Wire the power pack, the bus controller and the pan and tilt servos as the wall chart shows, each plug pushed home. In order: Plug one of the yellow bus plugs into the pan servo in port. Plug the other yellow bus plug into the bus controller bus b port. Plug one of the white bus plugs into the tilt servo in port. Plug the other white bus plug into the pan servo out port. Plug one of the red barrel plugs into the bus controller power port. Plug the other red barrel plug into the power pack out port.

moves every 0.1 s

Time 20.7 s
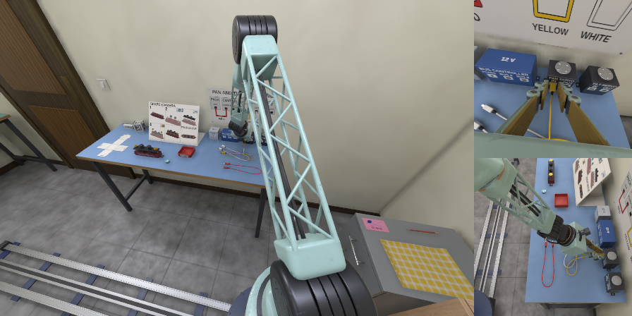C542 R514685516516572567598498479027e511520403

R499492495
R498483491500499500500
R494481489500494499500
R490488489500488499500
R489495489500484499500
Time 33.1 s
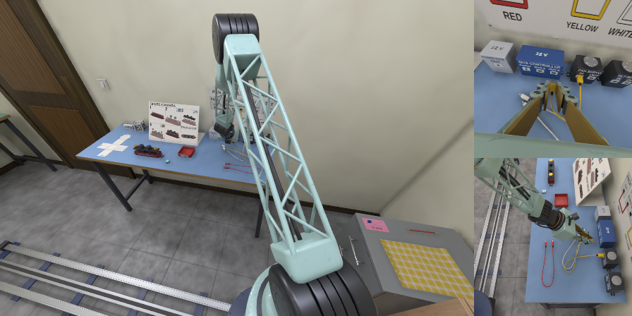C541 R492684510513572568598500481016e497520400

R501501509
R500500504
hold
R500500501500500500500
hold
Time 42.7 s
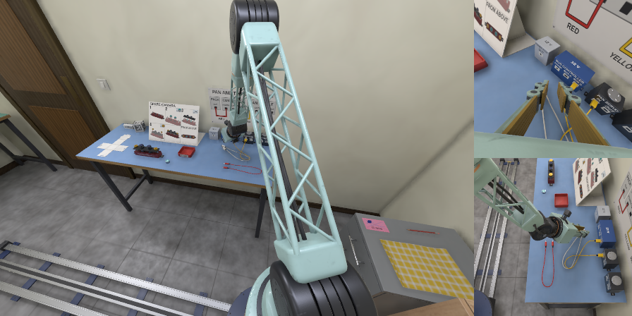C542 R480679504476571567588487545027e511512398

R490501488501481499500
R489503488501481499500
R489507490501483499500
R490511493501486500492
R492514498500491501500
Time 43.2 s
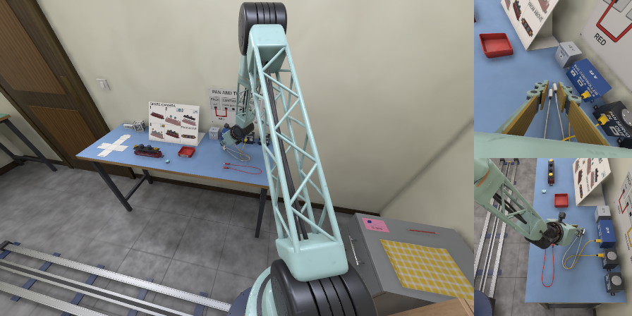C542 R475681498460570559570482569027e516514400

R496514501
R498510503
R499505502
hold
hold
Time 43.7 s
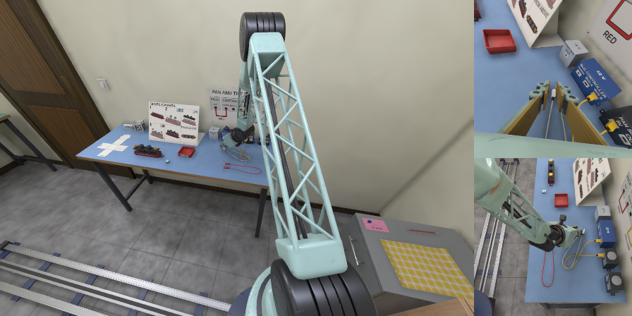C542 R473686499457570557568483571019e517519403

hold
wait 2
R500504500
R500509500
R500510500
R500509499501500499500
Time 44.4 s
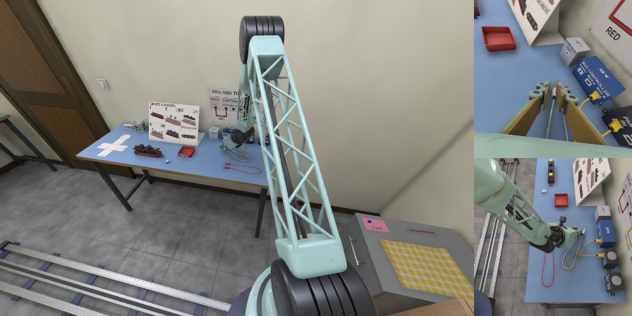C542 R473689499457570557568483571019e517521405

R500509499503499497500
R499510499506500494500
R500507500510500491500
R500506501512501488500
R502507503513501487500
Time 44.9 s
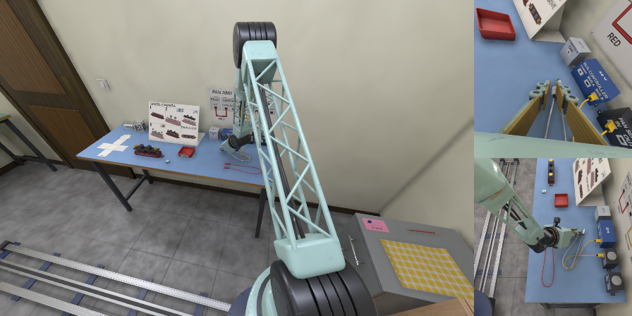C541 R473692499465566567564465568019e510524406

R502508503513501487500
R503507503505501493500
R503506502496501502500
R504504502489501509500
R504503501486500513500
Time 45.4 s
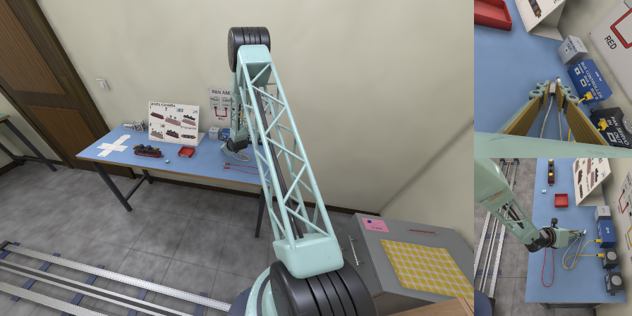C542 R475693500469564570563459566019e509526406

R506501501486500513500
R507501501487499513497
R506501502487499513500
R505502503487499512500
R503502503489499510500
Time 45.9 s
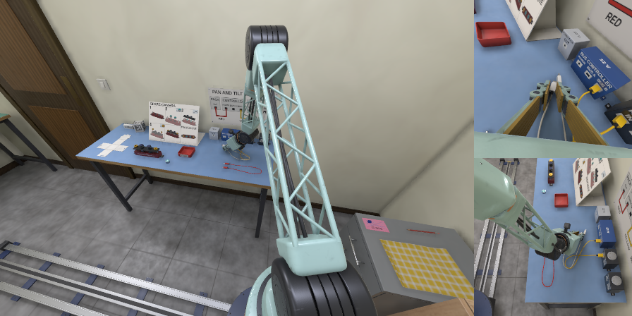C542 R478694501453571553569491572017e522526409

R503502502494499506500
hold
hold
R500501499500500500491
R500501499499500500491
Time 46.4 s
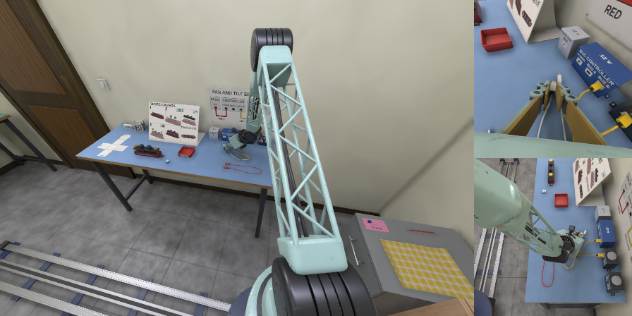C542 R478694501449571549569499573017e526528410

R500501500499500500491
hold
hold
hold
hold
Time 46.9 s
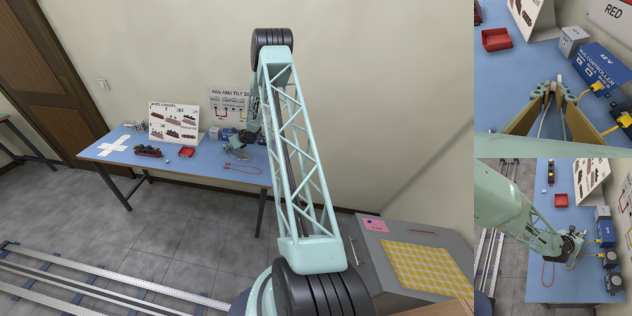C541 R478694501449571549569499573016e526528410

hold
R500491500
R502481500501501500500
R509472499500504500500
R518472499499508500500
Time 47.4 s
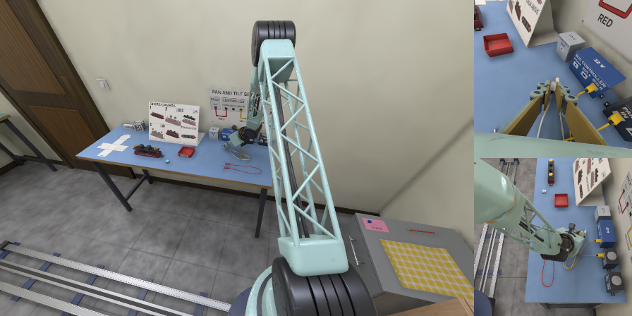C542 R480687501450571551571499571016e526522406

R528482496499513500500
R535494496500517500500
R538501496500518499500
R539501496500519499500
R539501496500519499500
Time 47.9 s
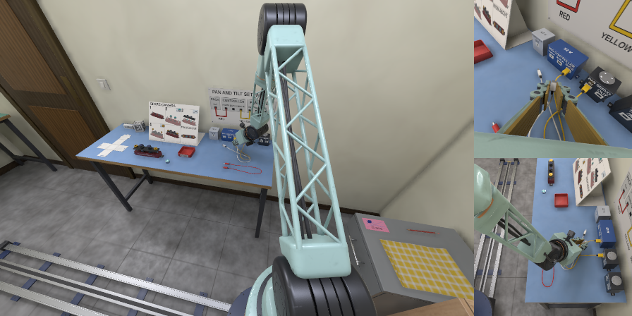C541 R499682499466570562588501547016e530514402

R539502496500519498500
R540502496500519498500
R540501495499520498500
R540501496499520498500
R539501496500520498500
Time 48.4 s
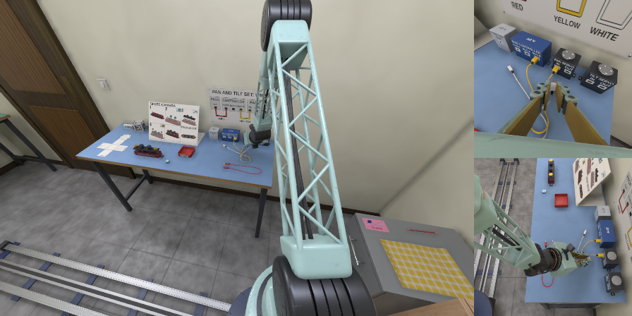C542 R520683497488571569599501515016e532511400

R539501496500520498500
R538501497500520498500
R535502502500518498500
R530504509500515498500
R519504513500509498500
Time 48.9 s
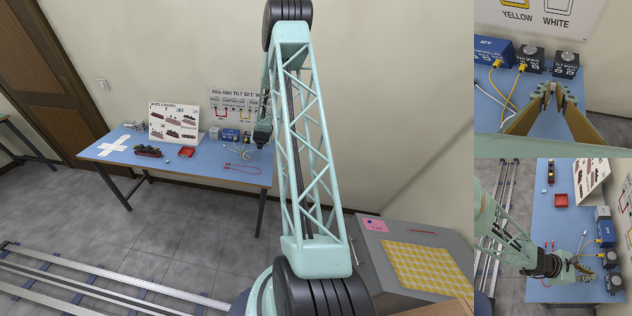C542 R540684498510571570599501484016e533512400

R507503514
R501503511500501499500
R500502506
R500500502
hold
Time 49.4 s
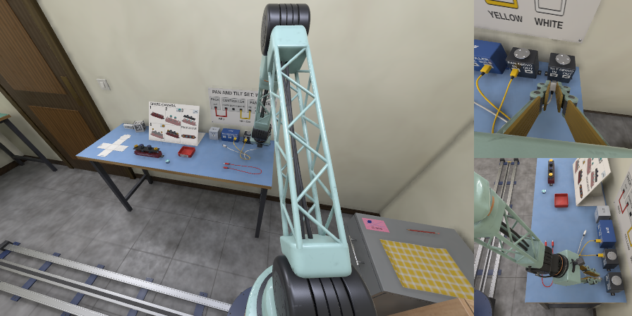C541 R542685502514571569598500481016e532514402

hold
hold
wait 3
R501500505500498502500
R502500509501497503500
R503501511501496503500
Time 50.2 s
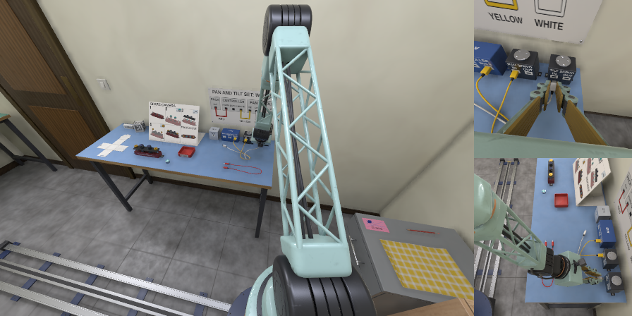C542 R542685504511571570598502483016e534515402

R502500509501497503500
R502500508500498502500
R501499507
R501500507
R502500508
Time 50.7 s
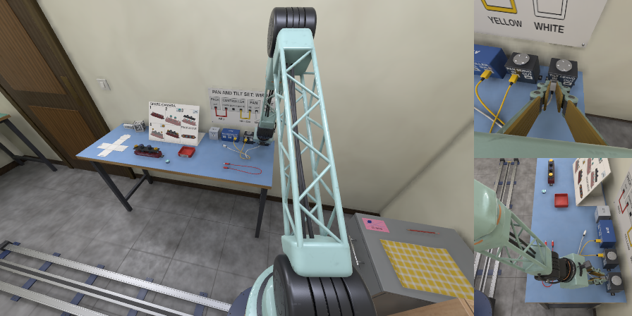C541 R543685508507571570599504486016e538516404

R502500509
R502500510
hold
R501500507
hold
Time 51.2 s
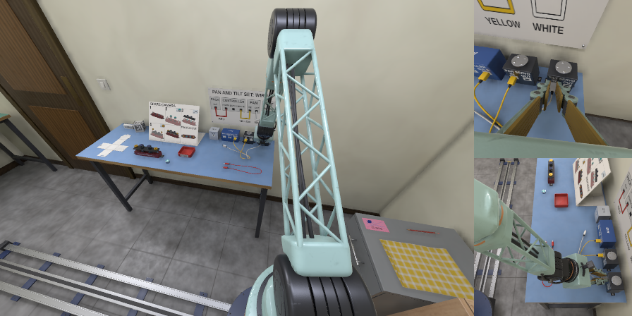C541 R544685510507572569599504486016e538517404

hold
R500499503
R500499501
R499499500
R499499499
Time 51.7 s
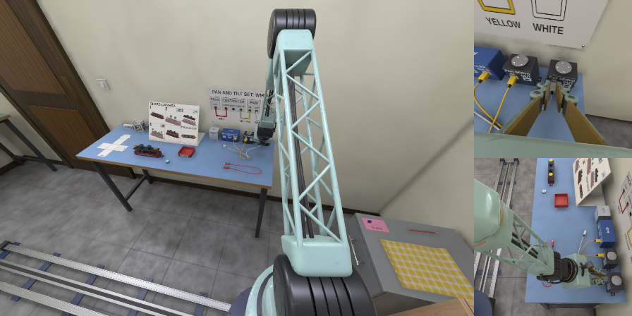C542 R544685510507571570599504486016e538517404

hold
hold
R500499501
R500499502
R500499503
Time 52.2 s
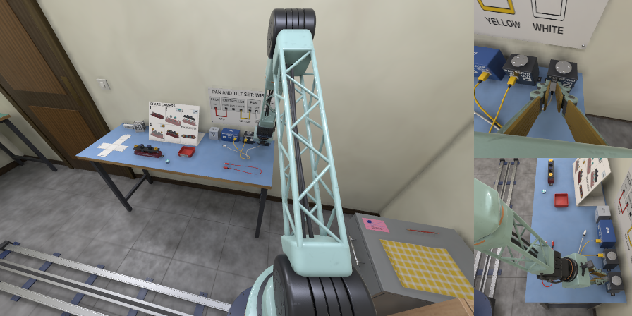C542 R544685510508572569599504485016e537517404

R500499502501499500511
R500499501
R500499500501500500500
R500500499
hold
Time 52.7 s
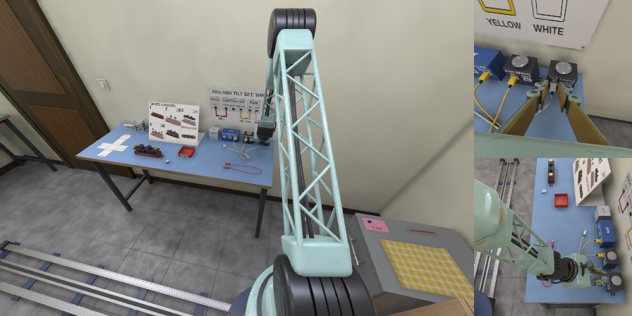C542 R543685510507571570599504486027e538517404

hold
hold
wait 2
R499491496
R495482492500499500500
R484481492500493501500
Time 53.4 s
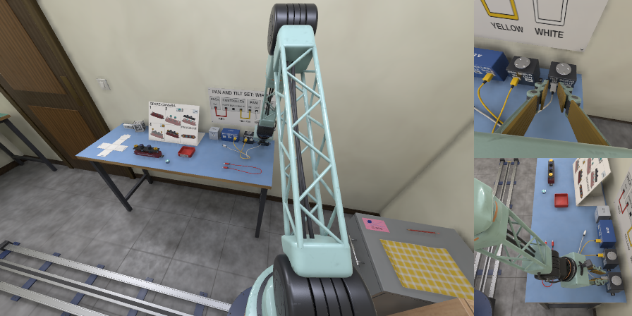C541 R542681508507571571599504487027e537513401

R473489497500486502500
R467496502500483502500
R465499503500481503500
R465502504499480503500
R466501503499480504500
